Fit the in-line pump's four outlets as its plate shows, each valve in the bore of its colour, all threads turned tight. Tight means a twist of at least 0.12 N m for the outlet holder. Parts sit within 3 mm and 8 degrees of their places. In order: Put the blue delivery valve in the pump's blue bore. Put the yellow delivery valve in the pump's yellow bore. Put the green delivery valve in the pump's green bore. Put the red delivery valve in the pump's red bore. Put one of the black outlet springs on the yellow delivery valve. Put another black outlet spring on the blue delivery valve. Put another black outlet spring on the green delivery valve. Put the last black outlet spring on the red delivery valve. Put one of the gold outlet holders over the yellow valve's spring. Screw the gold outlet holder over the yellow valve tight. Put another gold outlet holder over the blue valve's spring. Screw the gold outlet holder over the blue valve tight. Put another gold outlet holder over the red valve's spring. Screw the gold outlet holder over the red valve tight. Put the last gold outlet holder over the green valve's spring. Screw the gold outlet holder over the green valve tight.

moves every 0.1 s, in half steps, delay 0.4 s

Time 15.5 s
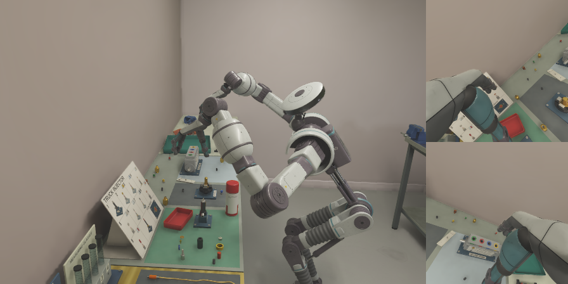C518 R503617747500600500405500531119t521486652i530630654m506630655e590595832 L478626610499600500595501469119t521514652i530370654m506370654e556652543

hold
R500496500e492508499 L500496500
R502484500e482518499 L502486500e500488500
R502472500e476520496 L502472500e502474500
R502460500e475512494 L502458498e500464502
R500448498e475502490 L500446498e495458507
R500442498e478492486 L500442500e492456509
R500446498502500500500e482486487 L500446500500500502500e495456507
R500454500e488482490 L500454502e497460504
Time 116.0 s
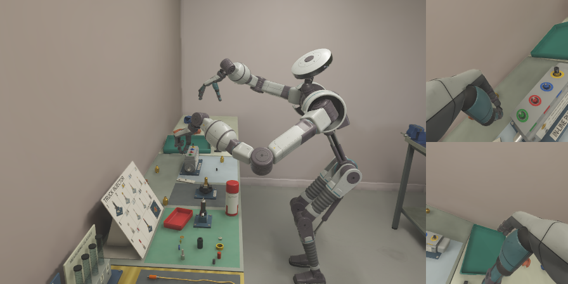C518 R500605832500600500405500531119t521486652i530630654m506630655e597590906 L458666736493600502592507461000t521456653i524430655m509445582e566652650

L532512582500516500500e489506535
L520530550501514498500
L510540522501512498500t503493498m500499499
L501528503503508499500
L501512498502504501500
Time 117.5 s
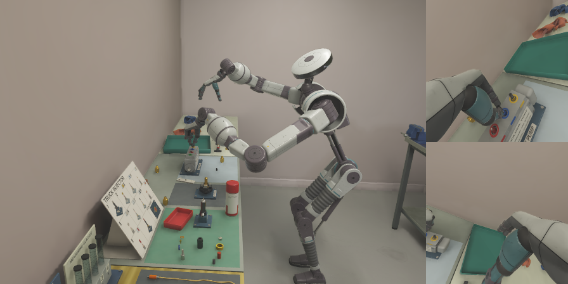C518 R500605832500600500405500531119t521486652i530630654m506630655e597590906 L470666766494600504582507444000t522456653i524430655m509444581e560655665

L500508500
L500510500
L500508500
L500508500
hold
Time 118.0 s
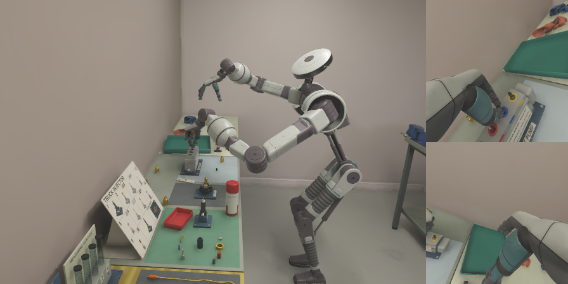C518 R500605832500600500405500531119t521486652i530630654m506630655e597590906 L470668766494600504582507444000t522456653i524430655m509444581e561656665

hold
hold
Lt501495499i501505498
Lt500498500i500502500
Lt500501500i500499500
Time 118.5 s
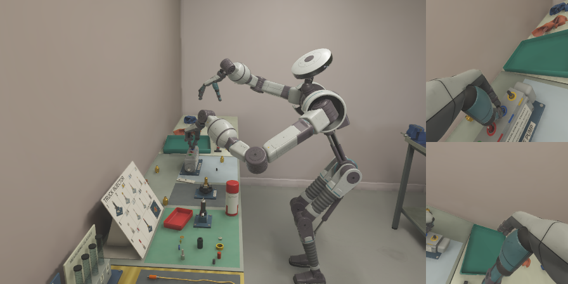C518 R500605832500600500405500531119t521486652i530630654m506630655e597590906 L470669766494600504582507444000t522456653i524430655m509444581e561657665

hold
Lt500501500i500499500
Li500499500
Lt501503500i500497500
Lt500506500i499492500m500500502
Lt500509500i498490500
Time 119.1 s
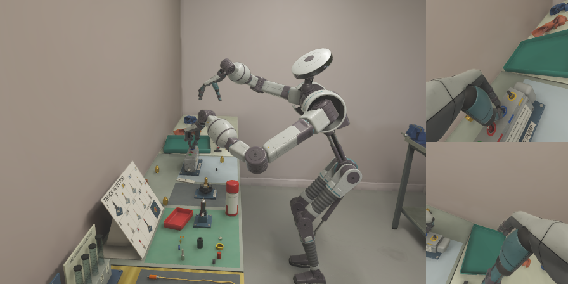C518 R500605832500600500405500531119t521486652i530630654m506630655e597590906 L470669766494600504582507444001t521458653i524429655m509444581e561656665

Lt500508500i499491500m500502506
Lm500501505
Lt500501500m500500503
Lm500500503
Lm500500503
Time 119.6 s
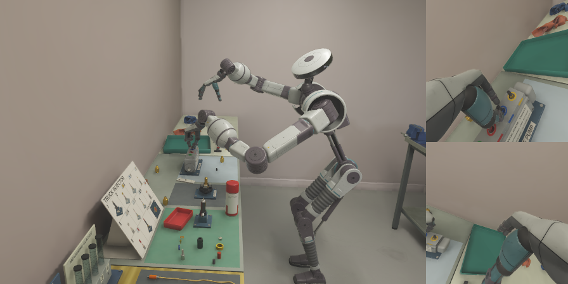C518 R500605832500600500405500531119t521486652i530630654m506630655e597590906 L470669766494600504582507444011t521464653i523421655m509444582e561656665

L502496501
L503480499500498500500m500500503
L511466496500494500500
L536474483500486500500m499500503
L564496469500480500500
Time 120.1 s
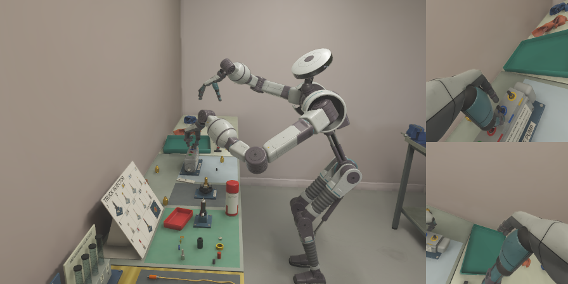C518 R500605832500600500405500531119t521486652i530630654m506630655e597590906 L470669766494600504582507444017t522468653i523416655m509446589e561656665

L584520458500476500500m500500501
L591530457500476500500e549532443
L593542458499476497500e553532444
L590546459499476497500
L587554460499476497500
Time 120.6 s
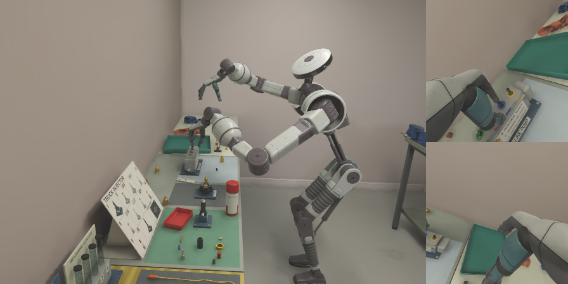C518 R500606832500600500405500531119t521486652i530630654m506630655e597590906 L479665762493600503588507453017t522468653i523416655m508446593e563657661

L582560462498476499500
L568564469498478499500
L552564477498478499500
L530556487499476497500
L515546496499476497500e514522508
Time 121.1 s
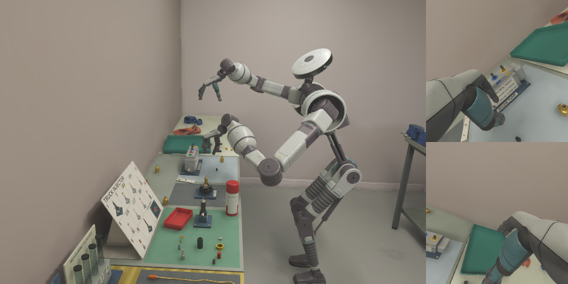C518 R500606832500600500405500531119t521486652i530630654m506630655e597590906 L502676751493600502596507472017t522468653i523416655m509446593e577666647

L504526500e503510508
hold
hold
hold
L500512500
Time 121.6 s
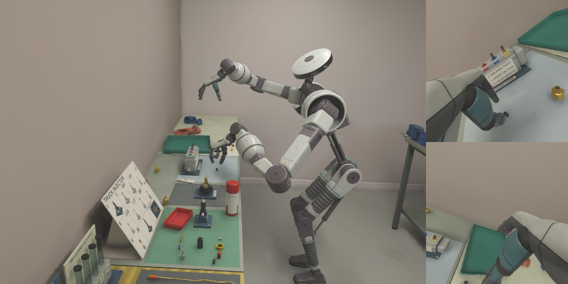C518 R500605832500600500405500531119t521486652i530630654m506630655e597590906 L511690746493600501599507492017t522468653i523416655m509446593e588675644

L500522500
L500530500
L500530500
L500528500
L500524500
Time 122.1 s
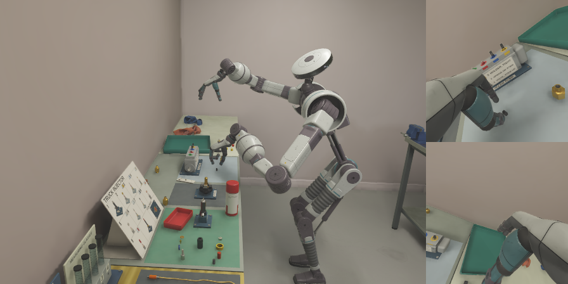C518 R500605832500600500405500531119t521486652i530630654m506630655e597590906 L511692746494600501599506492017t522468653i523416655m509446593e588675644

L500518500
L500514500
L500508500
hold
hold
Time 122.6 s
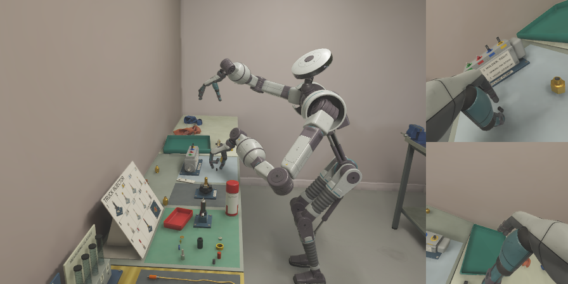C518 R500605832500600500405500531119t521486652i530630654m506630655e597590906 L511699746494600500600506492017t522468653i523416655m509446593e591678644

hold
Lt500496500i500506500
Lt500495500i501507500
Lt500495500i501507500
Lt500495500i501507500
Lt499495500i500507500
Lt500495500i501507500
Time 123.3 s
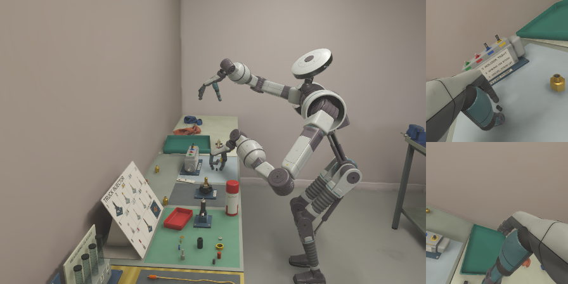C518 R500605832500600500405500531119t521486652i530630654m506630655e597590906 L511700746494600500599506492015t522467653i523417655m509446593e592678644

Lt500495500i501507500
Lt500495500i501506500
Lt500498499i500505498
Lt501494498i501508497m500500497
Li501507497m500501496
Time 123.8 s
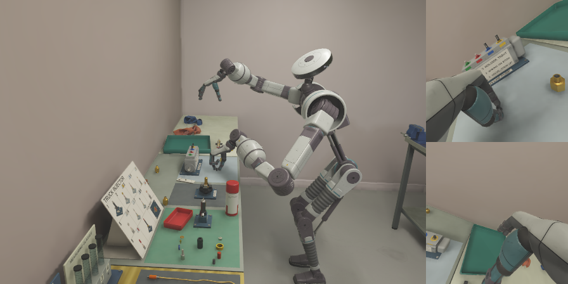C518 R500605832500600500405500531119t521486652i530630654m506630655e597590906 L511700746494600500599506492001t521459653i524429656m509446593e592678644

Lt501492498i501507498m500501496
Lm500500496
Lm500500496
hold
L500496500i501508498m500500496
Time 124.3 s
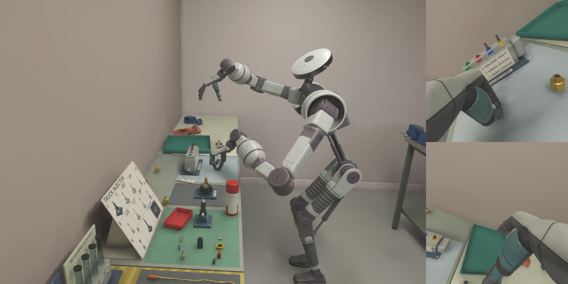C518 R500605832500600500405500531119t521486652i530630654m506630655e597590906 L511700746494600500599506492000t521458653i525432655m509446590e592678644

L500476500500506500500
L496452498500514500500e483472484
L487426499500522500500m500499498e470456478
L476410496500528500500
L455402493500530500500
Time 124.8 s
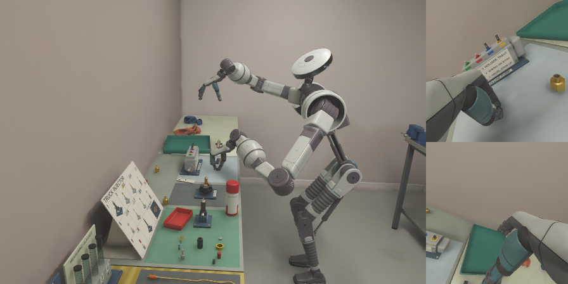C518 R500605832500600500405500531119t521486652i530630654m506630655e597590906 L511700746494600500599506492000t521457653i524432656m509446585e592678644

L437406490500530500500
L418418488503530499500
L406430485503530499500
L395442485502530501500
L393452486500530500500e453450517
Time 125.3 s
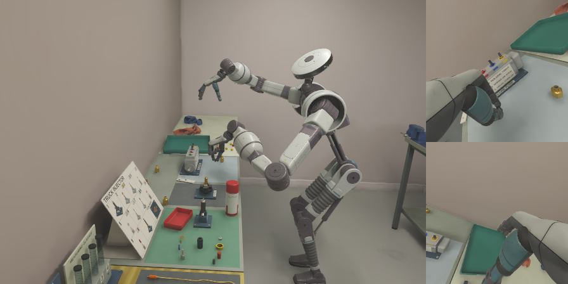C518 R500605832500600500405500531119t521486652i530630654m506630655e597590906 L507682746493600501596507473000t521457653i524432656m509445581e584668640

L397466486500528500500
L408480486502528501500
L437506490502530501500
L463522495501528503500
L486520498501518503500
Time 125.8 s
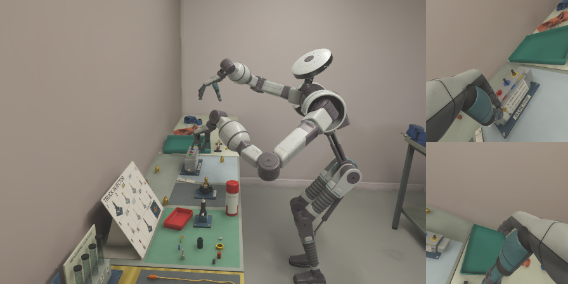C518 R500605832500600501405500531119t521486652i530630654m506630655e597590906 L483664742494600503586506449000t521457653i524432656m509445581e572655643

hold
hold
hold
L500502500
hold
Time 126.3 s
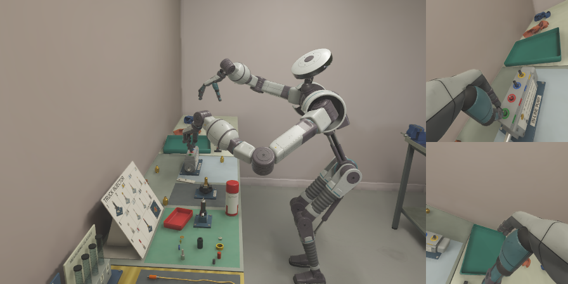C518 R500606832500600500405500531119t521486652i530630654m506630655e597590906 L469665740495600505572507430000t521457653i524432656m509445581e567651647

hold
L500502500
hold
hold
hold
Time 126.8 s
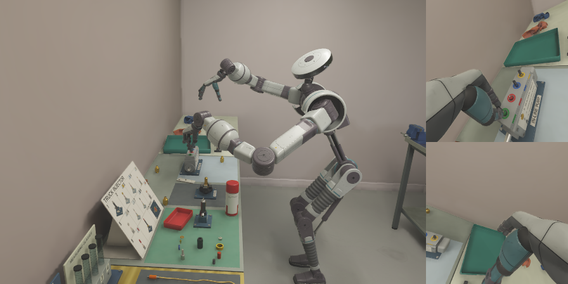C518 R500605832500600500405500531119t521486652i530630654m506630655e597590906 L469665740495600505571507430000t521457653i524432656m509445581e567651647

hold
L500504500
L500506500
L499508502
L497506501
L500506500
L501506498
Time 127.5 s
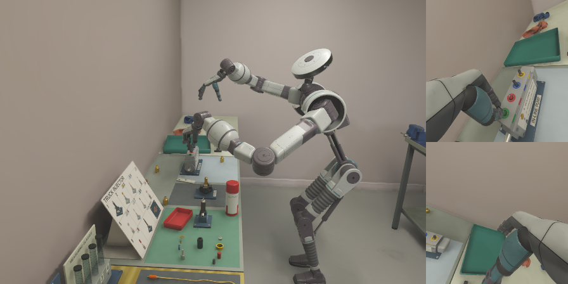C518 R500605832500600500405500531119t521486652i530630654m506630655e597590906 L469666740495600505571507430000t521457653i524432656m509445581e567651647

L500508500
L500508500
L500510500
L500508500
L500506500
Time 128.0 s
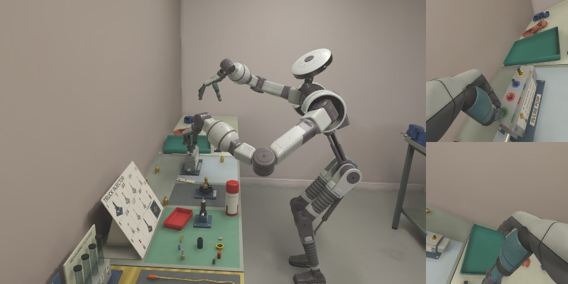C518 R500605832500600500405500531119t521486652i530630654m506630655e597590906 L469667741494600505571507430000t521457653i524432656m509445581e568652647

L500502500
hold
hold
hold
hold
